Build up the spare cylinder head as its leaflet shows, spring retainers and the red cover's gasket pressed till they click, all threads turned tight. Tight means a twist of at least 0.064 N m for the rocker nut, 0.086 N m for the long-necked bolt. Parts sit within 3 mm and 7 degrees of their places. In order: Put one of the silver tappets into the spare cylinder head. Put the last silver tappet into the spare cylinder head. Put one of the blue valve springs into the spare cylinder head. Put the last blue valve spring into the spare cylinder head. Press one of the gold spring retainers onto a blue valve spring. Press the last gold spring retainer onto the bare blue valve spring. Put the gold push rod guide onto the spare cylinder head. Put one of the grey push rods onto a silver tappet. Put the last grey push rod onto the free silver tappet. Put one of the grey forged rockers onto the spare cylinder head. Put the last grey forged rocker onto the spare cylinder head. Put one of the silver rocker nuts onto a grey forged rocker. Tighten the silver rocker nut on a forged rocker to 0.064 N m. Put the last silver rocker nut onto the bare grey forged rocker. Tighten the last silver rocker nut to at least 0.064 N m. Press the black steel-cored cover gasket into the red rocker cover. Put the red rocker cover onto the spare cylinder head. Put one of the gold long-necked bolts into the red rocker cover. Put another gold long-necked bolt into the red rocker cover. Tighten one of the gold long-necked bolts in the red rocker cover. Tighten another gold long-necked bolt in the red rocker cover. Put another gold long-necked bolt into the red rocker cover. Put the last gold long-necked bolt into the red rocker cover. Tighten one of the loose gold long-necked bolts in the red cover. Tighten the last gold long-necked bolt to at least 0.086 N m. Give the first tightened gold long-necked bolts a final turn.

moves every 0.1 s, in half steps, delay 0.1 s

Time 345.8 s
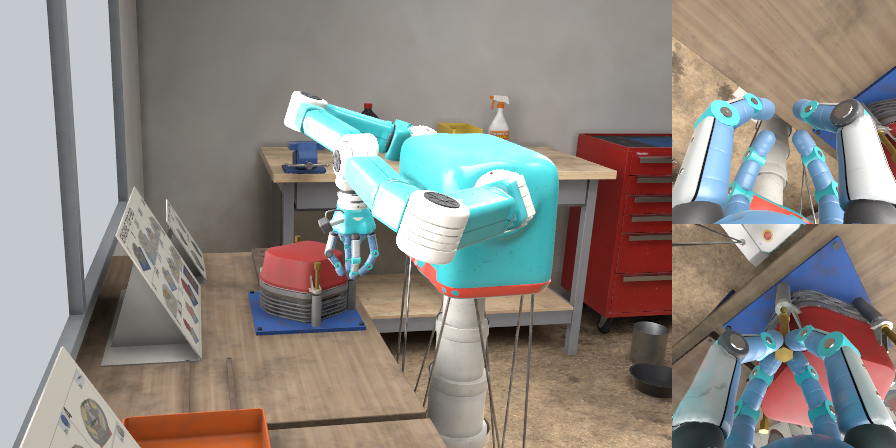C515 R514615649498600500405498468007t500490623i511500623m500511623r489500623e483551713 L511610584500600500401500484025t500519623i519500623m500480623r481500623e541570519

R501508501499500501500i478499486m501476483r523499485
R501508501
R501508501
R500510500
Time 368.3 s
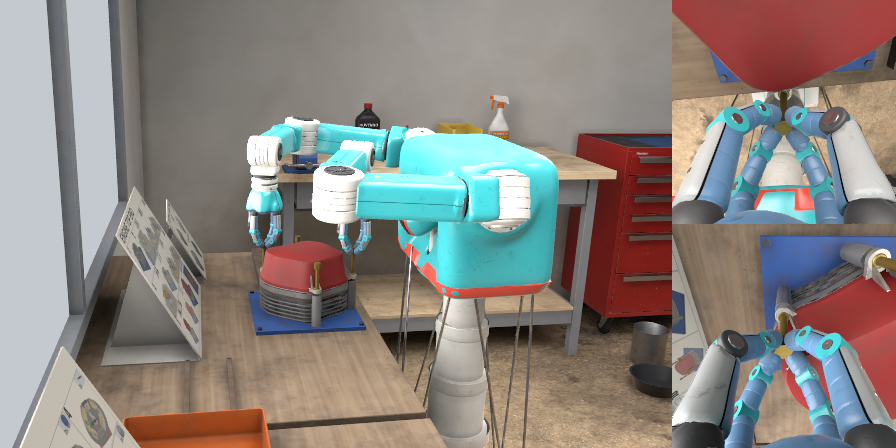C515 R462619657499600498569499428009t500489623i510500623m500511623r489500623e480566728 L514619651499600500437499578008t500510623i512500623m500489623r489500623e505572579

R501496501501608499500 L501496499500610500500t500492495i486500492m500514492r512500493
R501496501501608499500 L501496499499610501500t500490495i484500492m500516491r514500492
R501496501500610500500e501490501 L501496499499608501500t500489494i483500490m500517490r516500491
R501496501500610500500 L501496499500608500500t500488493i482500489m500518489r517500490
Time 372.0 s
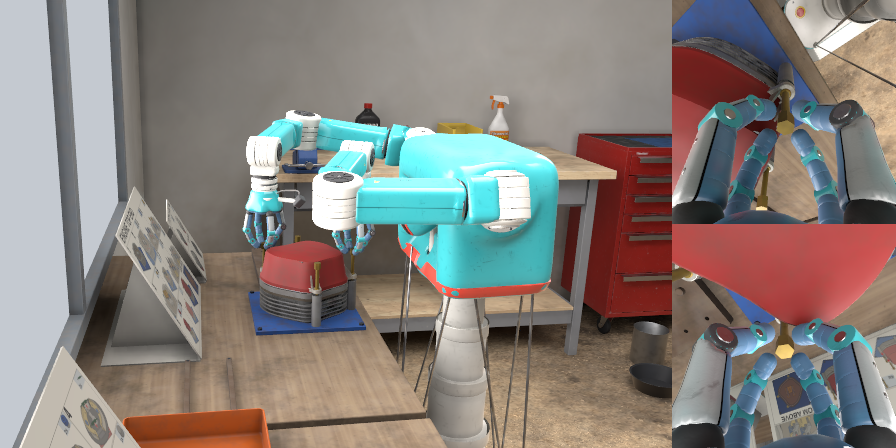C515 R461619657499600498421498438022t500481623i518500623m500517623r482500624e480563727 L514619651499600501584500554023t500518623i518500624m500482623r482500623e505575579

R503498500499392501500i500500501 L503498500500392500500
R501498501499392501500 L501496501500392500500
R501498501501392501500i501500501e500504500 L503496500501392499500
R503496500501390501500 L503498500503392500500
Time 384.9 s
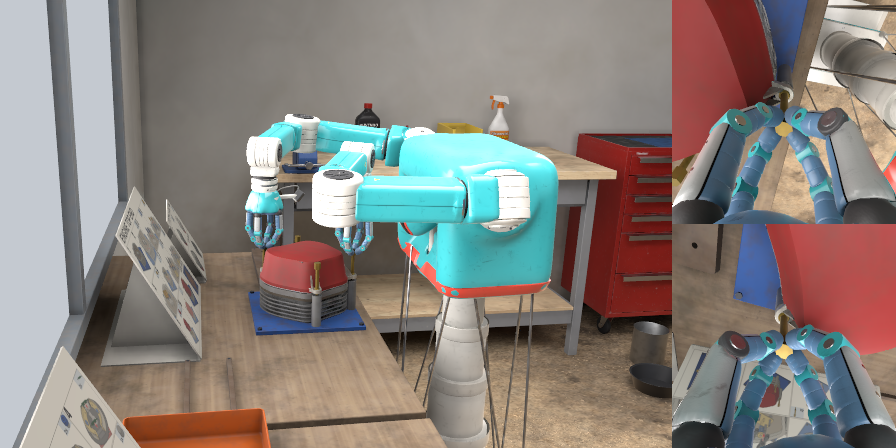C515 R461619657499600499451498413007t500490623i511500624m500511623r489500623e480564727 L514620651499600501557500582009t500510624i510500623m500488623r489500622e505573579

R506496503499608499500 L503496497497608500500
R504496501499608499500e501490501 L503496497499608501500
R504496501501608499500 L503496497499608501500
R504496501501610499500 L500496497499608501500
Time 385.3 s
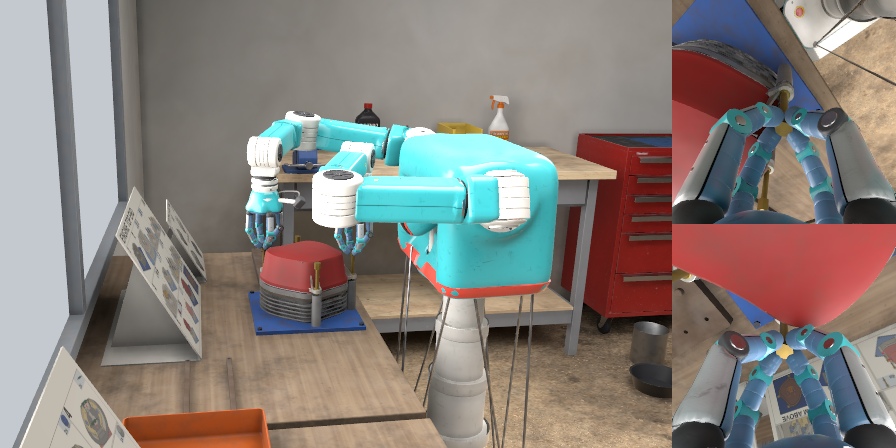C515 R462619657499600498403498476007t500490623i511500624m500511623r489500623e480562727 L514620651499600501599501514009t500510623i510500623m500488623r489500622e505574579

R504496501500610500500 L500496497497608500500
R504496501500608500500 L500496497499608501500
R504496501499608499500e501486499 L500496497499608501500
R504496501499608499500 L499496499499608501500
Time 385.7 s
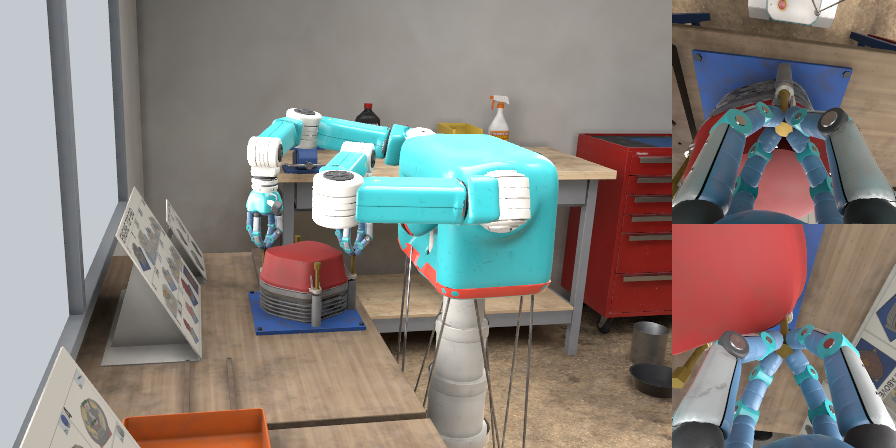C515 R462619657499600498417500555007t500489623i512500624m500510623r489500623e481561727 L514620650499600501578501437009t500510623i510500623m500488623r489500622e505574579

R504496501501608499500 L500496500499608501500
R504496501501608499500 L500496500499608501500
R504496501500602500500 L500496500499602501500e500512500
R504496501500564500500 L500496500499562501500
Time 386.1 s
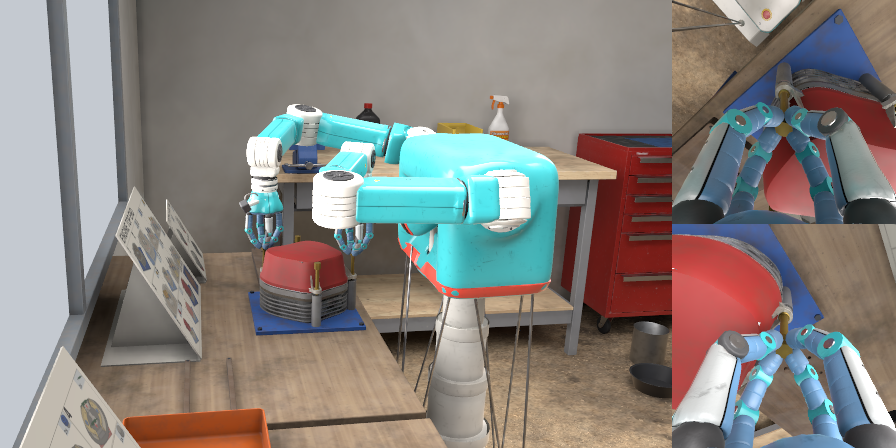C515 R462619657499600499483501598007t500489623i512500624m500510623r489500623e481559727 L514620650499600501508501400009t500510623i510500623m500488623r489500622e505575579

L500496500500522500500
hold
hold
R503496500500496500500t500510495i485500492m501486492r513500493 L501496501500496500500t500490494i487500492m500514492r513500493
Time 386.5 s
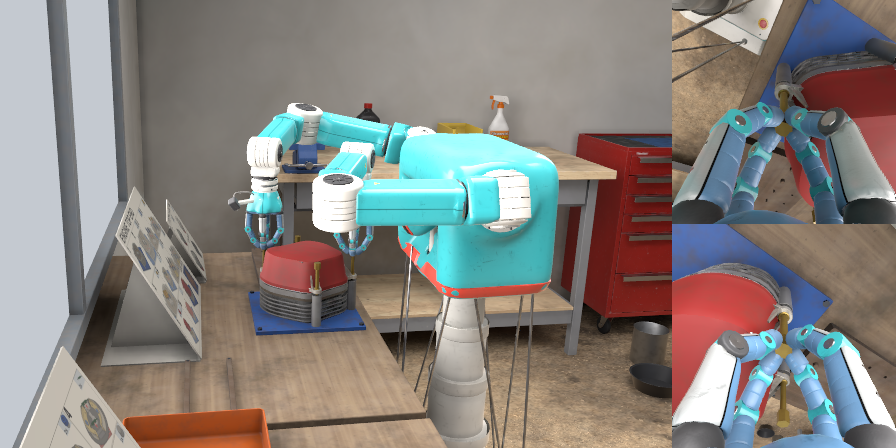C515 R462619657499600499502501600007t500489623i512500624m500510623r489500623e481559727 L514620650499600501488501401009t500510623i510500623m500488623r489500622e505576579

R503496500500488500500t500503499i495500498m500495498r505500498 L501496501500486500500t500496498i495500498m500505498r504500498
R503496500500452500500t500499500i501500500m500501500r499500500 L500496500500452500500t500501500i501500500m500499500r499500500
R503498500500416500500t500498500i502500500m500502500r498500500e500504503 L501496501500416500500t500502500i502500500m500498500r498500500
R503498500500398500500t500497499i503500499m500503499r497500499 L501498501501398501500t500503500i503500500m500497500r497500500
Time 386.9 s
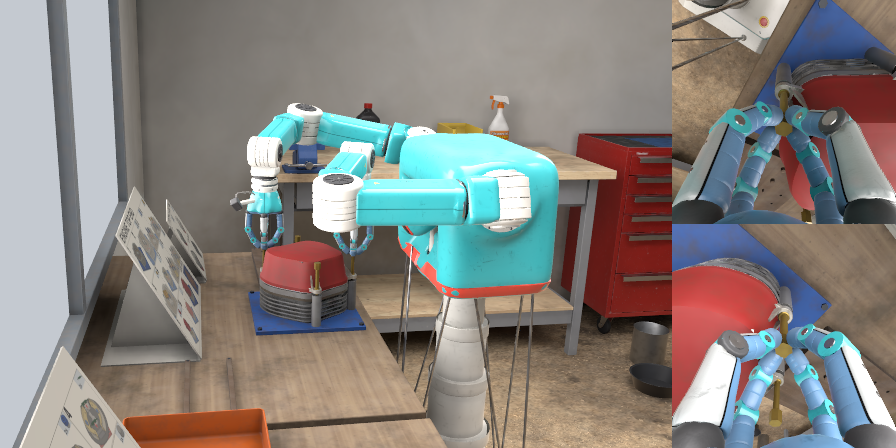C515 R462619657499600499477501597011t500487624i513500624m500512624r488500623e481560727 L514620650500600501514501401012t500512624i512500624m500486623r487500623e505575579

R501496501500394500500t500496499i504500499m500504499r496500499 L503498500501394501500t500504500i503500499m500496500r496500500
R503498500500392500500t500494499i505500499m500506499r495500500 L503498500500392500500t500505500i505500499r495500500
R503498500500392500500t500494500i503500500m500505500e500504503 L503498500501392499500r497500500
R503498500500392500500m500503500 L503498500501392499500i503500500
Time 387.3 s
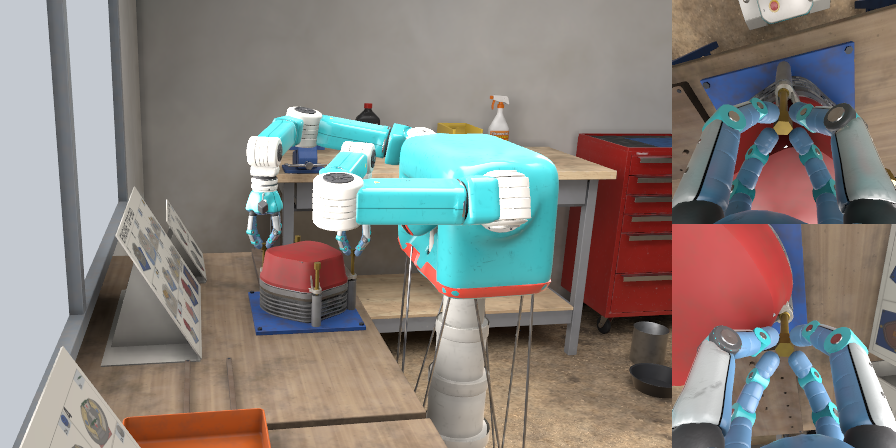C515 R462619657499600498414500551018t500485621i517500623m500517623r484500623e481561727 L514620650499600501581501441021t500517624i516500623m500483623r483500623e505575579

R501498499499392501500t500495502 L503498500501392499500
R503498500499390501500t500496502 L501498501500390500500e500506503
R501498501501390501500t500496502 L500496500500390500500
R501498501501392501500t500500501 L503496500501392501500
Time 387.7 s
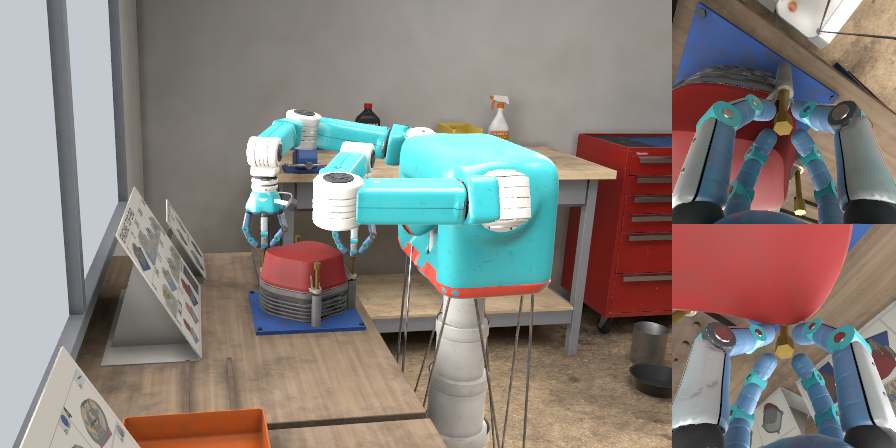C515 R462619657499600498404499471025t500480623i518500623m500518623r482500623e480563727 L514620650499600501598501520022t500518624i518500623m500482623r482500623e505575579

R504498499500392500500t500503500e500502500 L503498500501392501500
R503498500500392500500 L503498500501392499500
R501498501500390503500i503500501 L503496500501392499500
R503498500499390501500i504500501 L500496500500392500500
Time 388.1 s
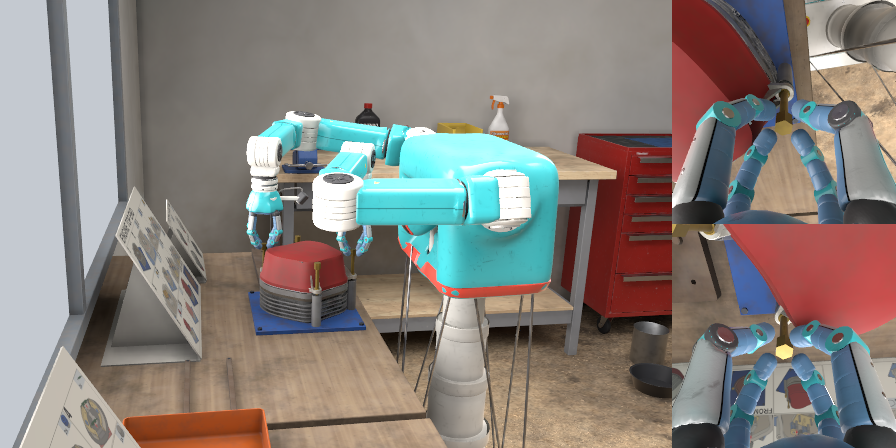C515 R462619657499600498456498410023t500482624i516500622m500518623r482500623e480565727 L514620650499600501552500585022t500518624i518500623m500482623r482500623e505575579

R501498501500392500500 L501498501500392500500
R500498500501392501500e500502497 L503498500500390500500
R501496499500392503500i501500501 L503498500501390501500
R503496500499392501500i499500500 L503498500501392501500
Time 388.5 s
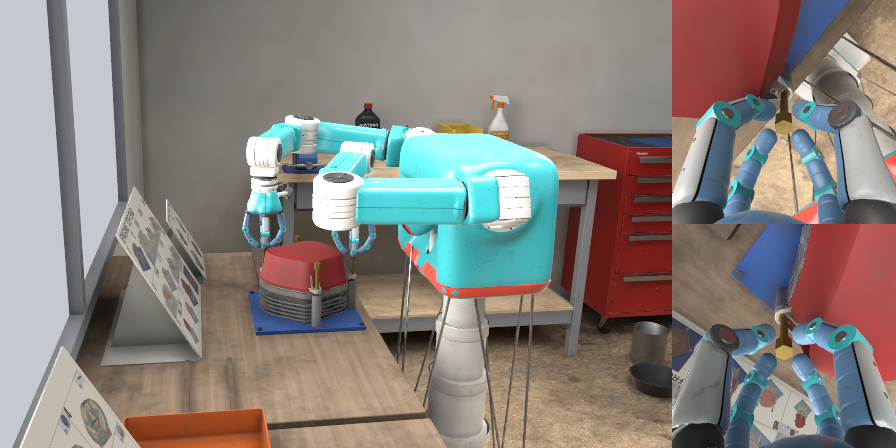C515 R461619657499600498536499407022t500482623i519500623m500518622r482500623e480566727 L514620650499600500473499596022t500518624i518500623m500482623r482500623e505575579

R504498501500392500500m500501501 L501498501501392499500
R503498500501392501500 L501498501501392499500
R501498499501390501500e499500499 L501498499500392500500e500506500
R503498500499390501500m500502502 L501496499500392500500
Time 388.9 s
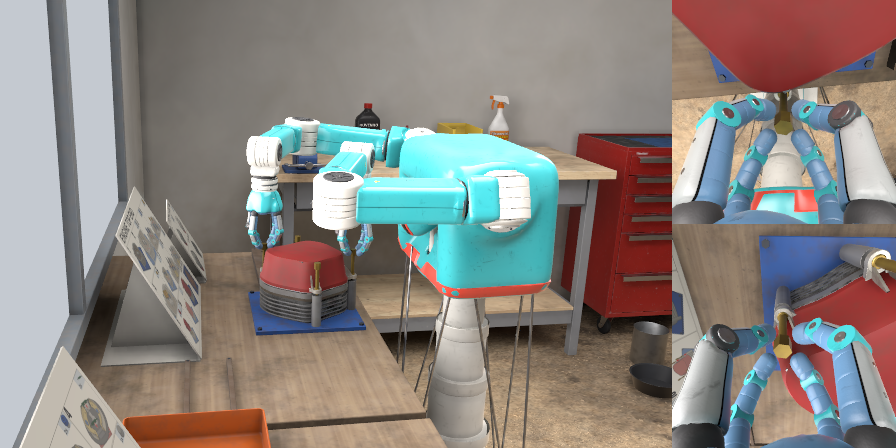C515 R462619657499600499593500463021t500482623i518500623m500516622r482500623e480567727 L514620650499600501411499546022t500518624i518500623m500482623r482500623e505575579

R503498500499392501500 L501496501500390500500
R501498501500392503500m500502501 L501498501500390500500
R500496500501392501500e500500500 L503498500500392500500
R503498500500390500500m500500499 L503498500501392501500
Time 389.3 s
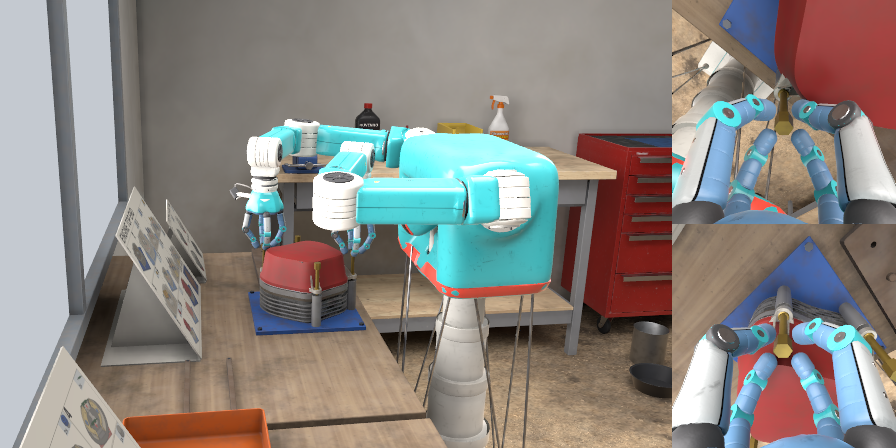C515 R461619657499600498590502543023t500482623i518500623m500518624r483500622e480568727 L514620650499600500406500466022t500518624i518500623m500482623r482500623e505575579

R504498499500398500500 L503496500501400501500
R503498500500438500500 L501498501501436499500
R501498501500478500500r497500502
L501498499500496500500
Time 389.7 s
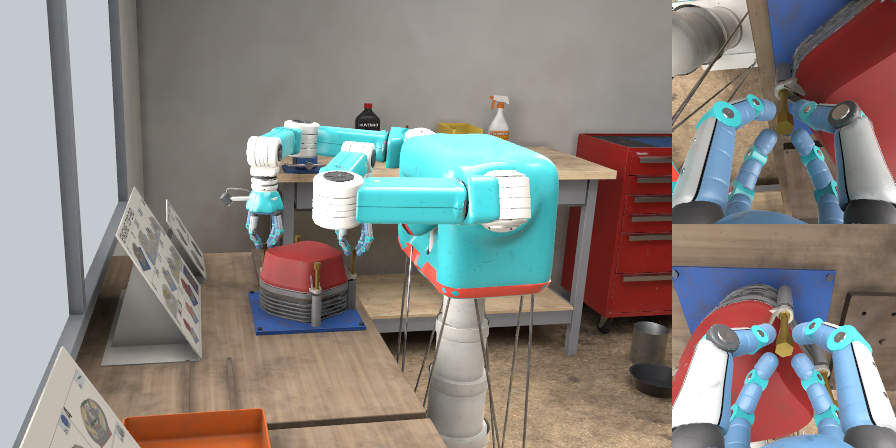C515 R462619657499600498552502586023t500482623i518500623m500518623r484500622e480569727 L514620650499600501441500419022t500518624i518500623m500482623r482500623e505575579

hold
Rr496500502
Rt500505500i496500500m500496500r502500501 Lt500494499i496500500m500505500r504500500
R503498500500504500500t500506500i495500500r504500501 L501496501500504500500i495500500
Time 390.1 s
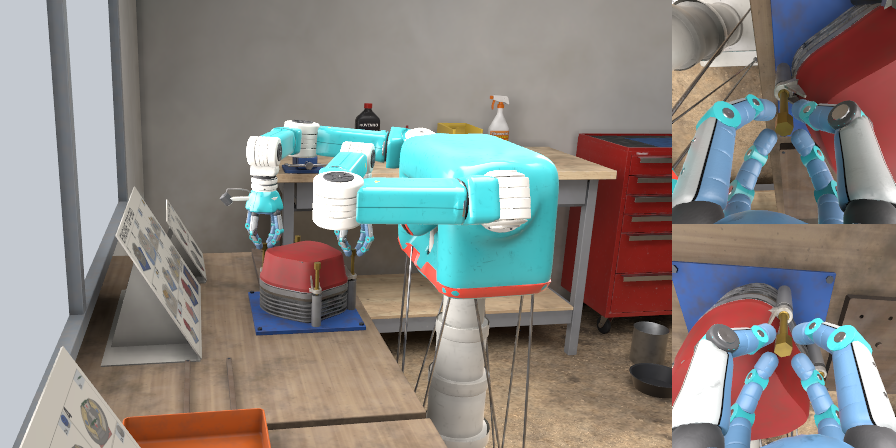C515 R462619657500600498551502586021t500483624i517500623m500518623r484500623e480569727 L514620650499600501441500419020t500517624i517500623m500483623r483500623e505574579

R503500500500506500500t500506499i495500500m500495500r504500500 L501496501500506500500t500494500i495500500m500506500r504500500
R501498499500506500500t500502500i495500500m500495500r505500500 L503498500500508500500t500495500i495500500m500506500r505500500
R503498500501506501500t500500499i495500500m500495500r505500500 L503498500500508500500t500495500i495500500m500506500r505500500
R501498501501508501500m500495500r505500500 L503498500500506500500t500500499i494500500m500501499r501500500
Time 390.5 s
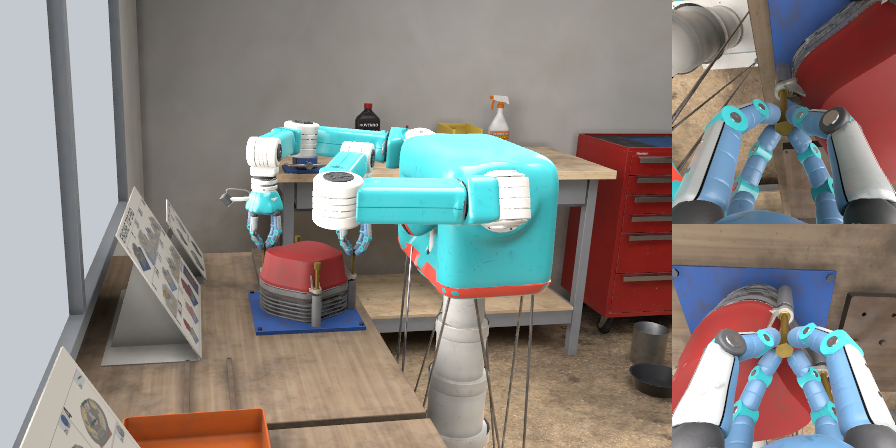C515 R462619657499600499555501583013t500486624i513500624m500513624r489500624e480569727 L514620650499600501437500423010t500511624i512500624m500488625r487500624e505574579

R501498501500512500500t500507497i492500496m500493496r508500496 L501498501500512500500t500490494i486500492m500516491r514500492
R501498501500538500500t500517491i478500485m500480486r521500485e500494500 L501500501499542501500t500480487i474500481m500528479r527500481
R501498501500568500500t500525484i467500473m500470475r532500473 L501498501499572501500t500479486i473500478m500529478r528500479
R501496501500586500500t500525482i466500470m500468473r533500470 L503498500500592500500t500482488i475500482m500527481r525500483
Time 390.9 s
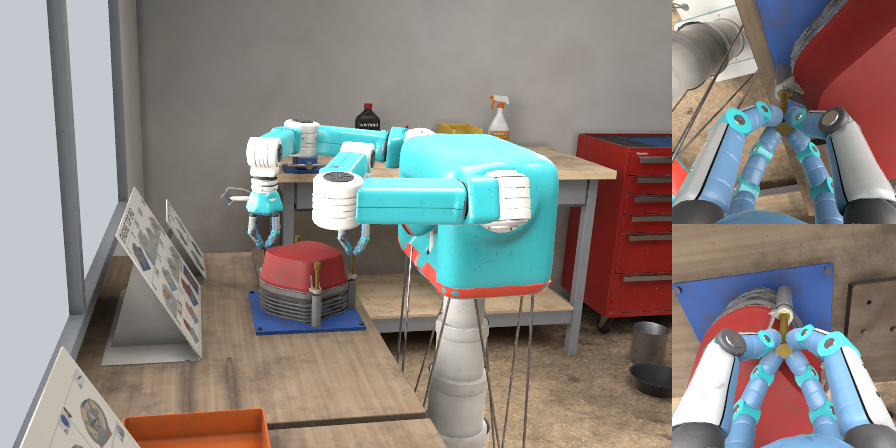C515 R462619657499600499577501564008t500488623i511500623m500510622r490500623e480568727 L514620650499600501416499445007t500509623i510500623m500489623r488500623e505574579

R501496501500596500500i467500471m500469474 L503496500500604500500i476500483
R503496503500602500500e500492503 L504496501499608501500
R503494503500602500500 L504496501499608501500t500480486i473500479m500530477r528500479
R503494503500602500500t500524483i467500472 L504496501499610501500t500478484i470500476m500532474r530500476
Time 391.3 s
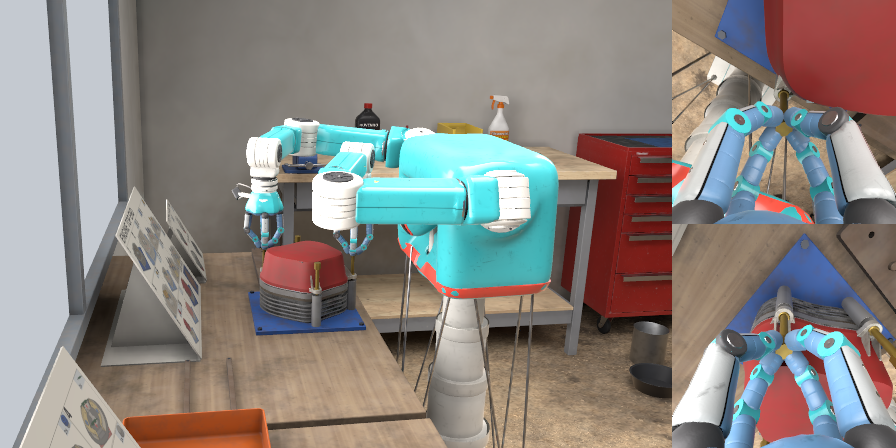C515 R462619656499600498600501495007t500489622i510500622m500510622r490500623e480567727 L514620650499600501402499522007t500509623i510500623m500489623r488500622e505574579

R503494503500602500500 L503496500499608501500t500476482i468500472m500535470r533500473e500508500
R504494504500602500500 L503496500499608501500
R504494504501602499500e501492504 L504496499499610499500
R504494504501600499500 L504496499497610500500
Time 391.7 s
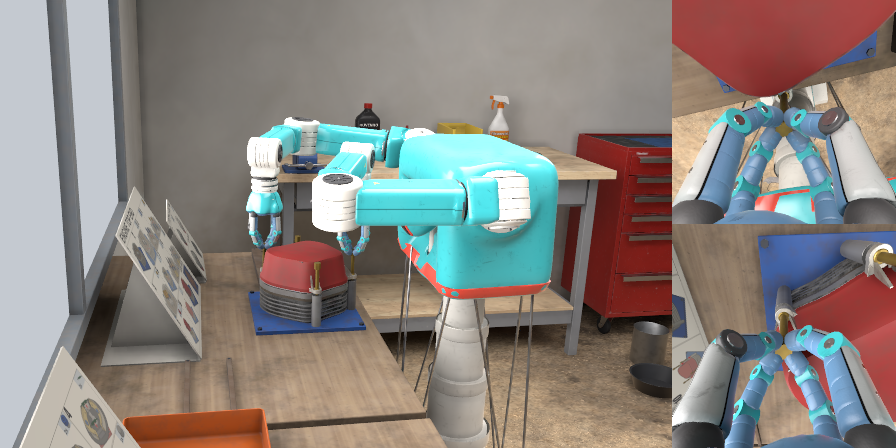C515 R462619656499600498568499427007t500489622i510500622m500510622r490500623e480567727 L514620650499600501450499586007t500509622i510500622m500489623r488500622e505575579

R506496503501600499500 L504496499499608501500
R506496503500602500500 L504496499499608501500
R506494503500602500500e501488501 L504496499499608501500
R506494503501602499500 L504496499499608501500
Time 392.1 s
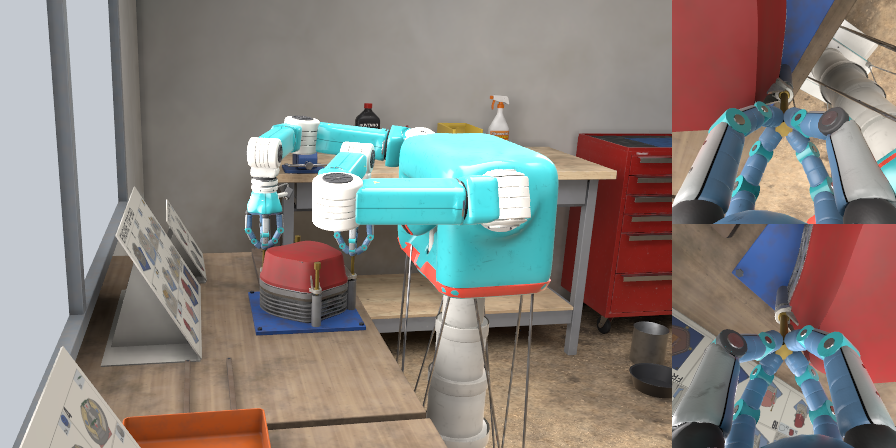C515 R461619656498600498498498400007t500489622i510500622m500510622r490500623e480565727 L514620651499600501529500596007t500509622i510500623m500489623r489500622e505575579

R506496503500602497500 L503496497500608500500
R507496502499600499500 L503496497497610500500
R507496502500600500500 L503496497499610501500
R507496502501602499500e501488499 L503496497499608501500
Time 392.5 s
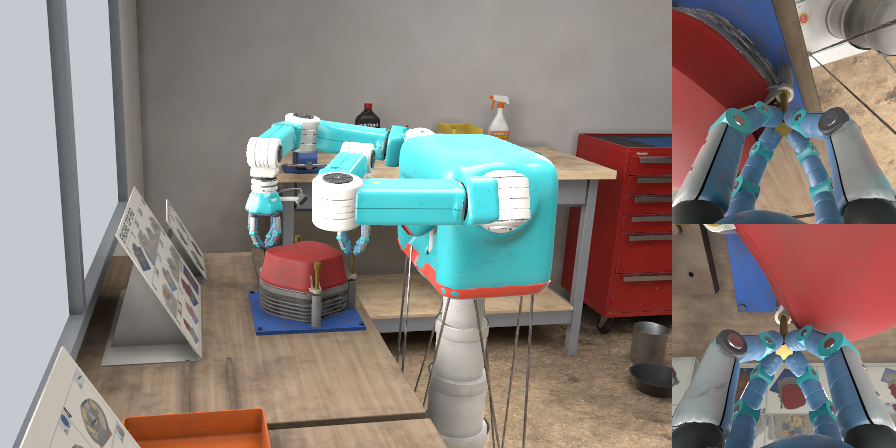C515 R461620657499600498429498429007t500489622i511500623m500510622r491500622e480565727 L514620651499600501590500543007t500509622i510500623m500489623r489500622e505575579

R507496502501602499500 L501496499499604501500
R506496500499602499500 L501496499497586500500
R506496500499602499500 L501496499499566501500
R506496500500600500500 L501496499500556500500
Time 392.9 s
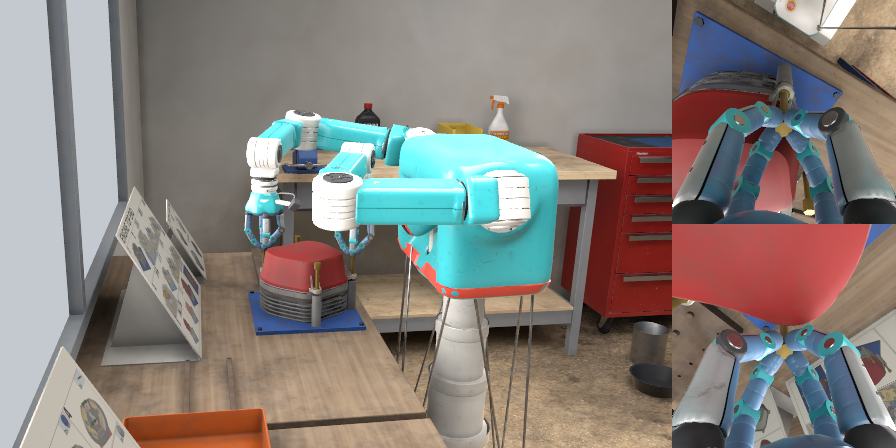C515 R461620657499600498400499499007t500489622i511500623m500510622r491500622e480563727 L514620651499600501598501480007t500509622i510500622m500489623r489500622e505575579

R506496500500598500500 L501496499500554500500
R504496499500580500500e501490499 L501496499499554501500
R504496499500560500500 L501496499499554501500
R504496499500552500500 L501496499500554500500
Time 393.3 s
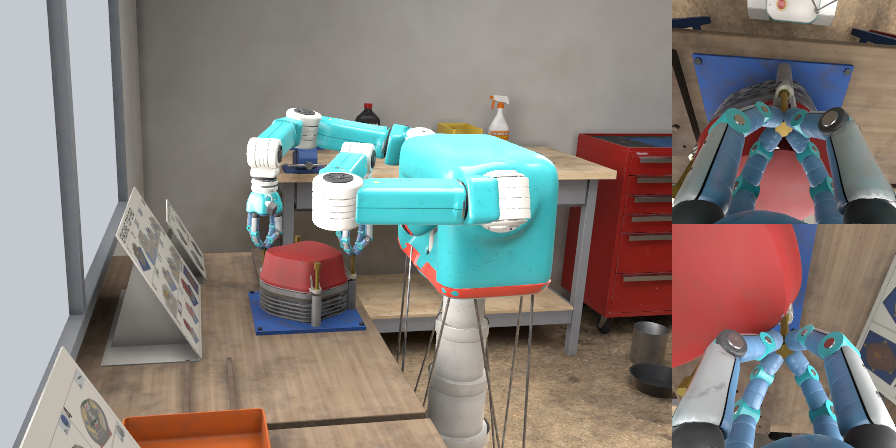C515 R462620657499600499418500557007t500489622i511500623m500510622r491500622e481562727 L514620650499600501581501442007t500509622i510500622m500489623r489500622e505575579

R504496499500550500500 L501496499500554500500
R504496499500550500500 L501496499499554501500
R504496499500550500500 L501496499499554501500
R503496500499550499500 L500496500500554500500
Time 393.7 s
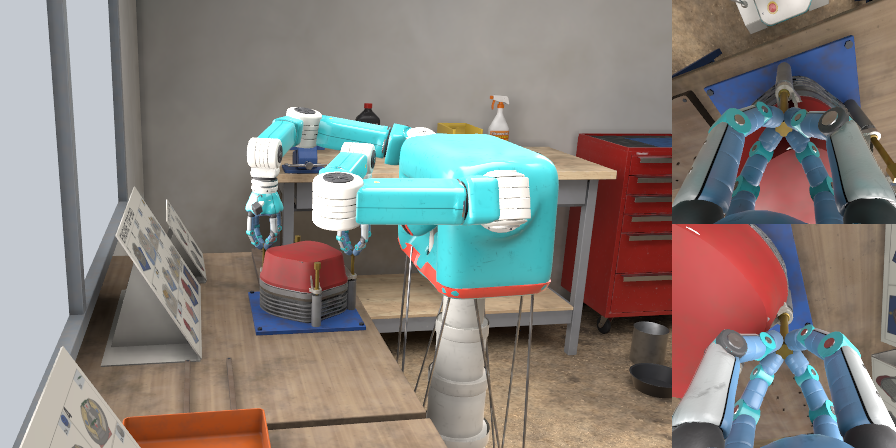C515 R462620657499600499444500583007t500489622i511500623m500510622r491500622e481561727 L514620650499600501552501415007t500509622i510500622m500489623r489500622e505575579

R503496500500548500500 L500496500500552500500e500508497
R503496500500538500500 L500496500499540501500
R503496500500524500500 L500496500499528501500
R503496500500518500500t500523484i467499471m500470475r533499470 L500496500500522500500
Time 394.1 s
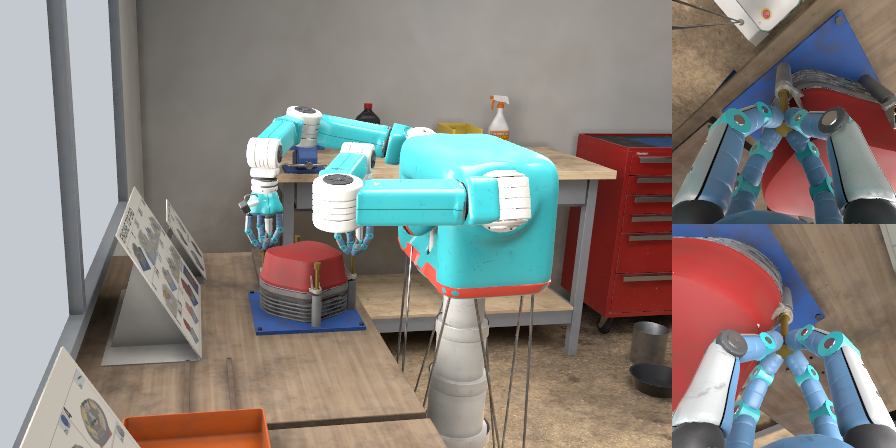C515 R462620657499600499469501595007t500489622i511500623m500510622r490500622e481561727 L514620650499600501524501403007t500509622i510500622m500489623r489500622e505576579

R503498500500498500500 L503498500500496500500
hold
Ri467499472r533499471
Ri467499472r533499471
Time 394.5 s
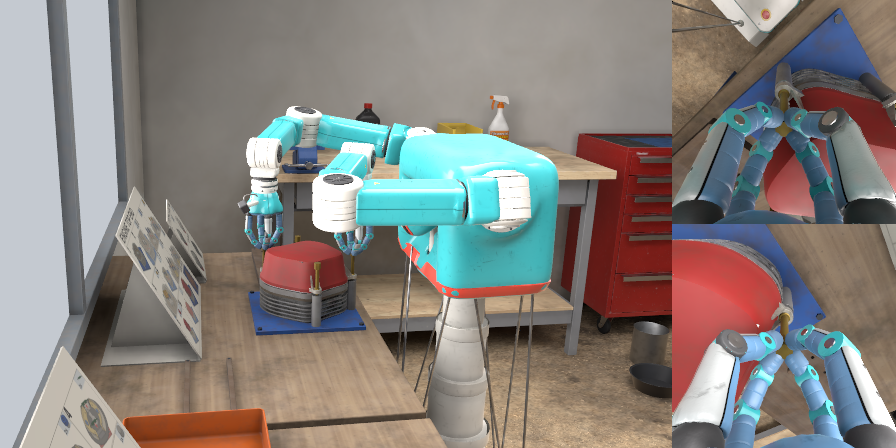C515 R462620657499600499468501595007t500489622i511500623m500510622r491500622e481561727 L514620650499600501526501404007t500509622i510500622m500489623r489500622e505576579

Ri467499472r533499471
R503496500500504500500i466499472r533499471
R503496500500522500500i466499471r533499470
R503496500500538500500i466499471r533499470
R503496500501530501500i466499471m500470476r533499470
Ri466499471r533499470
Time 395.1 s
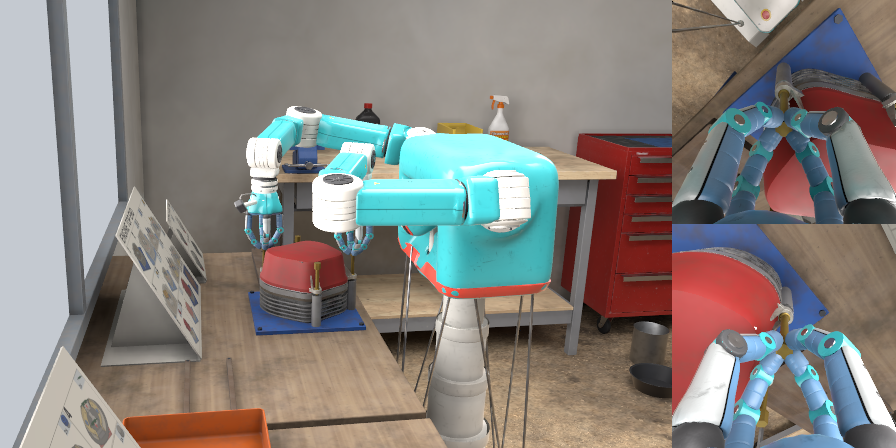C515 R462620657499600498484501599007t500489622i511500623m500510622r490500622e481561727 L514620650499600501526501404007t500509622i510500622m500489623r489500622e505576579

R503496500500496500500i466499471r533499470 L503498500500500500500
Ri466499471r533499470
Ri466499471r533499470
Ri466498471r533499470
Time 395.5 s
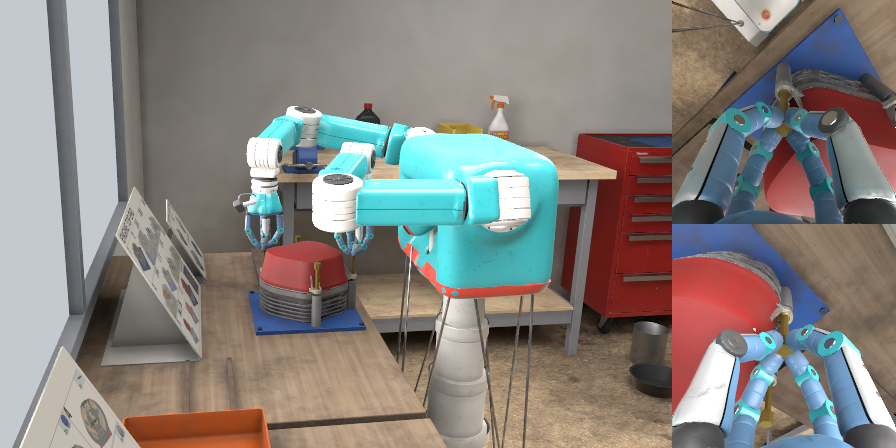C515 R462620657499600499483501599007t500489622i511500623m500510622r491500622e481561727 L514620650499600501527501404007t500509622i510500622m500489623r489500622e505576579

Ri466498471r533499470
Rt500517490i474499482m500477485r526499481 Lt500483489i476500483m499527481r524500484
Rt500505498i491500496m500493497r508500496 L503496500t500495497i492500496m500509496r508500496
R503490500t500499500i501500500m500501500r499500500 L503492500t500501500i501500500m500499500r499500500
R503482500500498500500t500498500i502500500m500502500r498500500 L503482500500498500500t500502500i502500500m500498500r498500500
R501472501500492500500t500497499i502500499m500503499r497500499 L501472499500494500500t500503499i503500499m500497499r498500499
R503470503500480500500t500496499i504500499m500504499r496500499 L500470497500482500500t500504499i504500499m500496499r497500499
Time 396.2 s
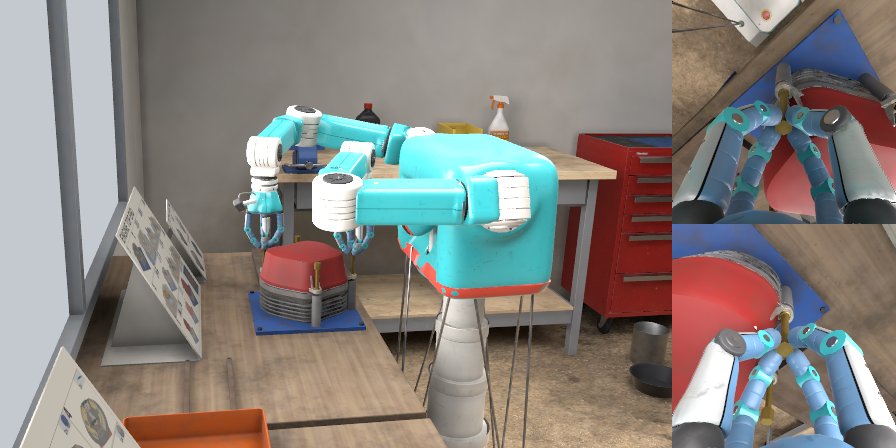C515 R462617657499600499482501598012t500487623i514500623m500512622r488500623e481559727 L514618650499600501528501404012t500512623i512500623m500486624r486500623e505574579

R507476504500468500500t500495500i506500500m500506500r493500500 L497476494500470500500t500507500i507500500m500494499r495500500
R510484507500464500500t500496501m500505501 L490484487500464500500t500506501i506500501m500495500r495500501
R514488512500462500500t500497501m500504501 L486488483500464500500
R517492514500462500500r498500501 L485492479500464500500
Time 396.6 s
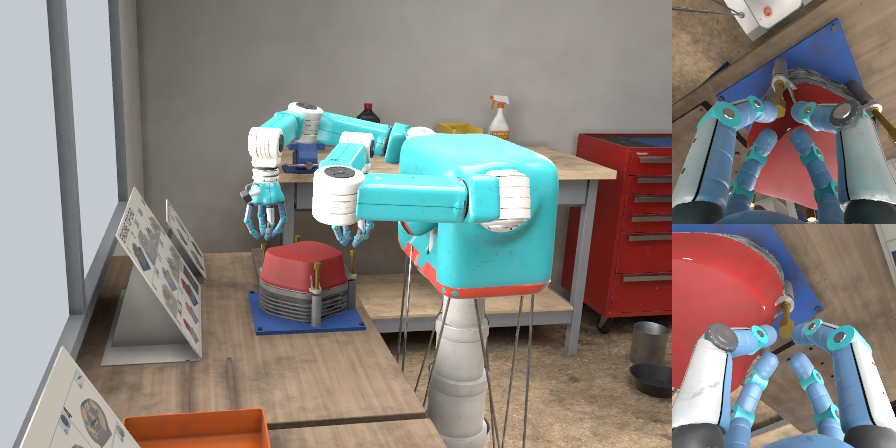C515 R463613658499600499459501591022t500482623i519500623m500518622r482500623e481558729 L512614648499600501548501413024t500519623i518500623m500481623r482500623e505571576

R520496517500462500500 L485496476500464500500
R520498517500464500500 L485498476500464500500i501500500
R520496517500464500500 L485496476500464500500r499500500
R521496519500462500500 L483496477500464500500
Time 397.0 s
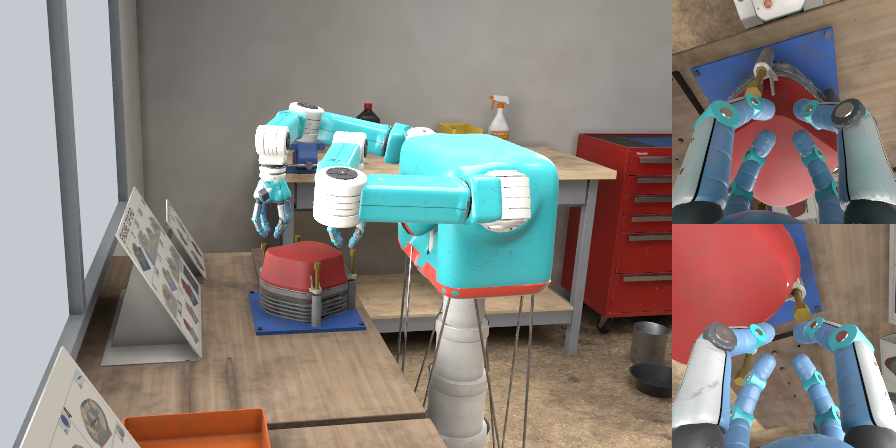C515 R467613661499600499435501576025t500481623i519500623m500519623r481500623e482559733 L509613643499600501571501429026t500519623i519500623m500481623r481500623e506571570

R521498519500462500500e504496518 L482496476500464500500
R520498517500464500500 L482496476500464500500
R520496517500464500500 L485496476500464500500
R520496517500464500500 L485496476500464500500
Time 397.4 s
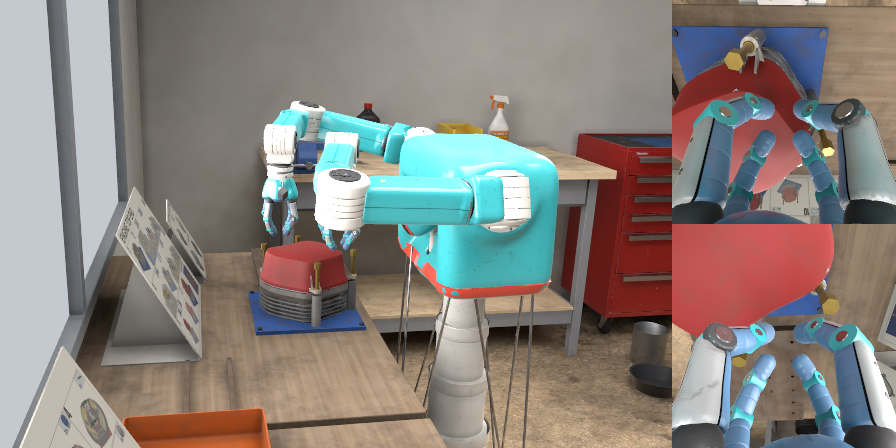C515 R471613665499600499416500554025t500481623i519500623m500519623r481500623e483558738 L504613637500600501587501451026t500519623i520500623m500481623r480500623e507571565

R520496517500462500500 L483496477499466501500
R520496517500462500500 L482496476499466501500
R521496519500464500500 L483496474500464500500
R521496519500464500500 L483496474500464500500
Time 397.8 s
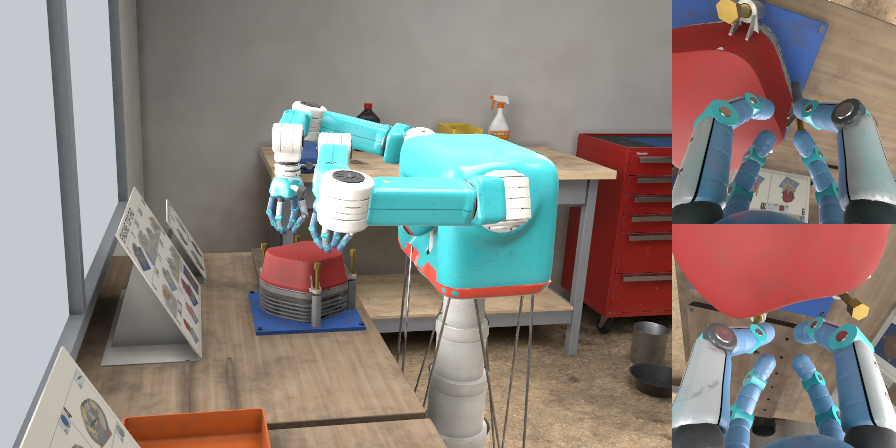C515 R475613669499600499404500528025t500481623i519500623m500519623r481500623e484559742 L500613632499600500597501476026t500519623i520500623m500481623r480500623e509570560

R520498517500462500500 L483498477500464500500
R518498516500462500500 L483498477500464500500
R517500514500464500500 L485498479501464501500
R514506512500464500500 L489502480501464501500
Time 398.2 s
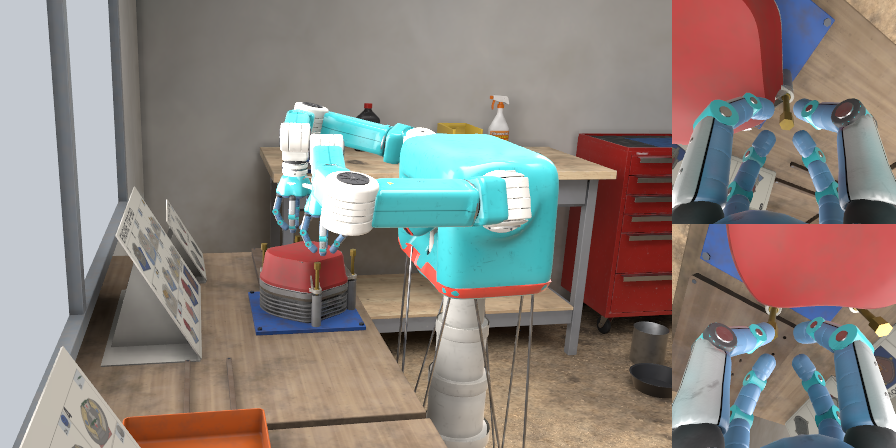C515 R479613673499600499400499500025t500481623i519500623m500519623r481500623e485560746 L496613627500600500600500504026t500519623i520500623m500481623r480500623e510570556

R511510509500464500500 L493510487500466500500
R507516504499466501500 L496518493500470500500
R504520501499472501500 L500522497500474500500
R503520500500484500500e499508499 L501520499500486500500
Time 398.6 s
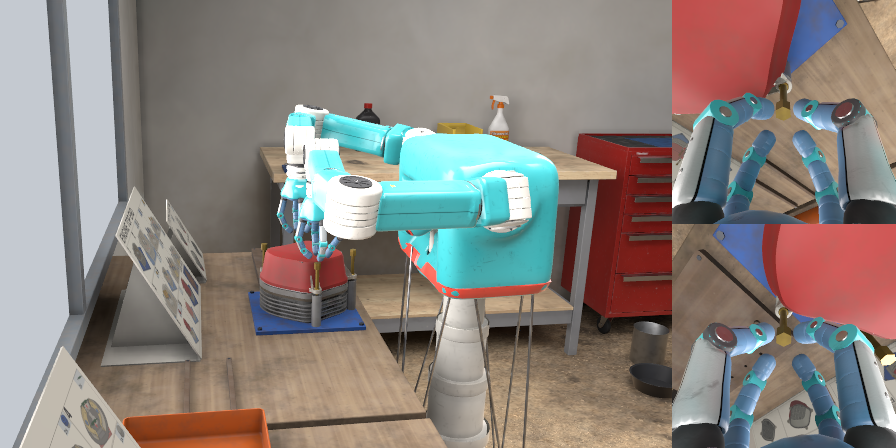C515 R481616674499600498404498474025t500481623i519500623m500519623r481500623e485563747 L494616624499600501596500529026t500519623i520500623m500481623r480500623e511573554

R500516500e499504499 L501516501
R500508500 L501508501
R503502500 L503502500
hold
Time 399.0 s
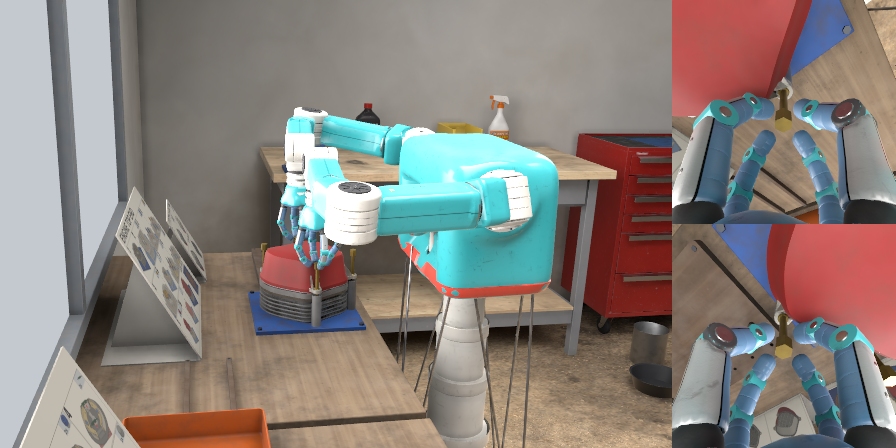C515 R480619674499600498405498469025t500481623i519500623m500519623r481500623e484563747 L494619624499600501595500532026t500519623i519500623m500481623r480500623e511574554

hold
R501498501500504500500t500505500i497500501m500496501r506500500 L501498501500502500500t500495500i496500500m500504500r504500500
R501498501500506500500 L501496501500506500500
R501498501500506500500t500505500i496500501m500495500r506500500 L501496501500506500500t500495500i496500500m500505500r505500500
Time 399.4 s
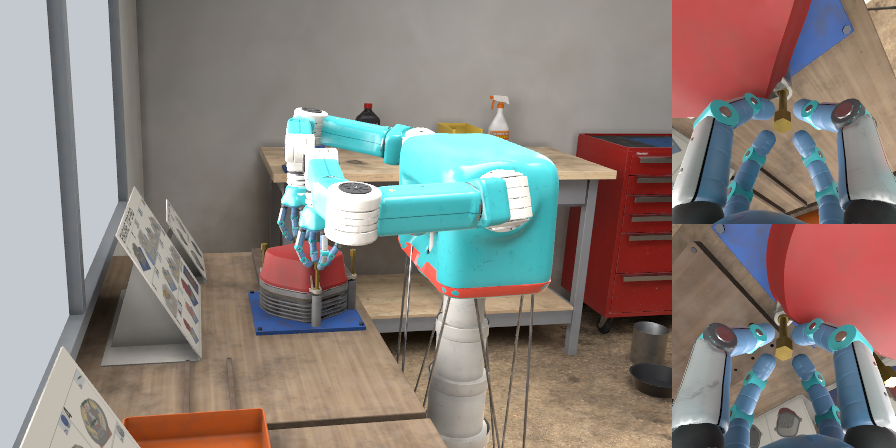C515 R481619674499600498404498471021t500483623i517500623m500518623r483500624e484563747 L494620624499600501595500531022t500517623i518500623m500482623r482500623e511574554

R503498500500506500500t500505500i495500500m500494500r506500500 L503496500499506501500t500495500i496500500m500505500r505500500
R501498499500508500500t500505500i494500500m500494500r506500500 L503498500499508501500t500495500i496500500m500505500r505500500
R501496499500510500500t500505500i494500499m500499499r501500499 L501498501500510500500t500495500i496500500m500505500r505500500
R503498500500516500500t500502500i494500500m500500499 L500498500500516500500t500500499i495500500m500501500r505500500
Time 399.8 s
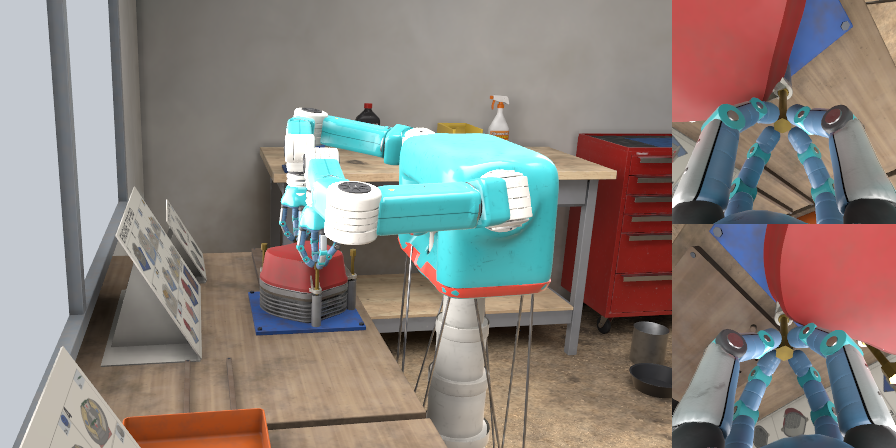C515 R480619674499600498403499477011t500489624i512500624m500514624r487500625e484563747 L494619624499600500597501525012t500512624i513500623m500487624r487500623e511574554

R503498500500526500500t500505497i493500496m500490495r511500495 L501498499500526500500t500500499i495500500r501500500
R501498501500540500500t500514492i481500488m500476487r525500486 L503498500500536500500t500492496i492500496m500510495r508500495
R500498500500548500500t500519488i474500480m500469480r532500479 L503498500500546500500t500482490i479500485m500524485r522500485
R500496500500550500500t500517488r530500479 L503498500500550500500t500479487i474500480m500529480r526500481
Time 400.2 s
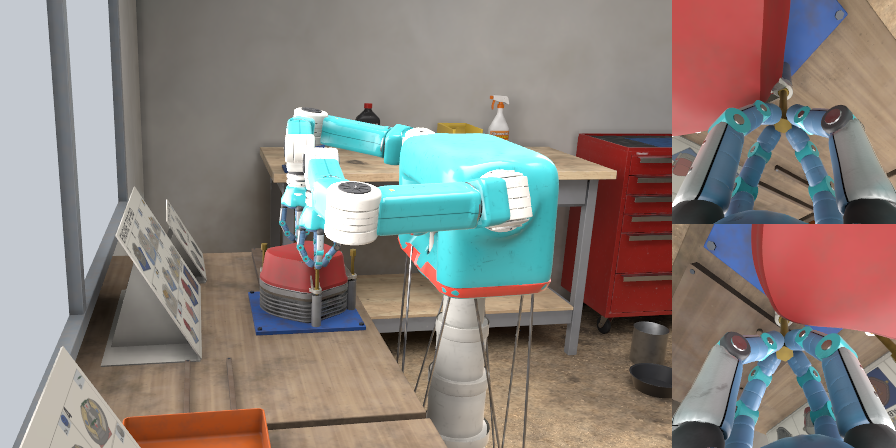C515 R481620674499600498400499500007t500491623i510500623m500512623r488500624e484563747 L494619624499600500600501503011t500511623i512500624m500487624r489500623e511574554

R500496500500552500500t500519487i471500477m500469477r532500476 L501496501500550500500r525500483
R499496501500552500500t500520485i469500474m500465473r534500473 L501496501500550500500t500479486i472500479m500531477r527500480
R499496501500550500500t500522483i466500470m500463469r536500469 L503496500500548500500t500477484i469500475m500533474r530500477
R500496503500538500500 L503496500500536500500t500475482i467500472m500535471r532500473
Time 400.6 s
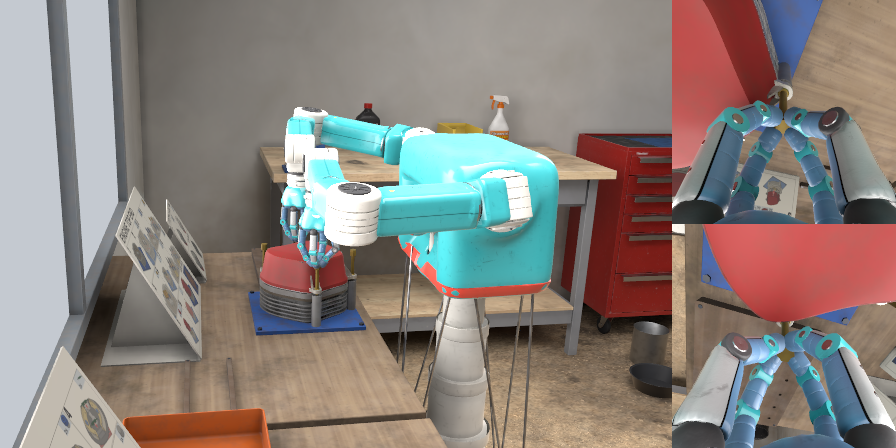C515 R481620674499600498407500538006t500493622i509500623m500513623r489500623e484563747 L494620624499600501594501466008t500510623i511500623m500488623r490500622e511574554

R500496503501526501500m500463470 L503496500500524500500
R500494503501520501500t500521484i467501471r536501470 L503496500499518501500
R501498501500496500500 L501498501500496500500
hold
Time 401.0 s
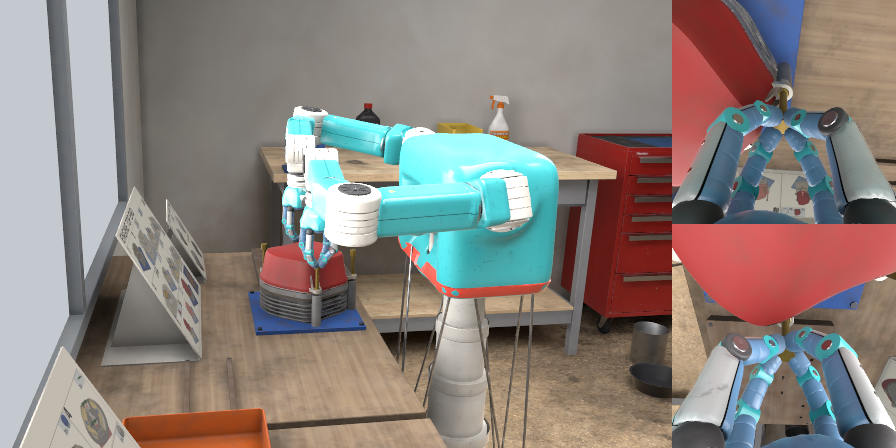C515 R481620674499600499415500553006t500493622i509500623m500513623r490500623e484563746 L494620624499600501588501452008t500509622i511500622m500489623r490500622e511574554

Ri467501470r535501470
hold
Ri467501471r535501470
R501496501500504500500i467501470r535501470
R501496501500520500500i467502470r535502470
